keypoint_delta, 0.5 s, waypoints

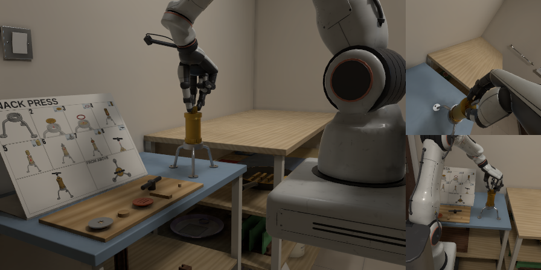R -36 99 1172, -1 100 0, 41 0 91, 21, tips 21 45 177, 35 86 177, 8 89 178, -15 61 79, -31 60 72. Base. Camera 324, 0 17 99, 100 0 0

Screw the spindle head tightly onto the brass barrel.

R499500502494500530511500469t504511497i499495499m500496497r500500500l501500500 B500500500
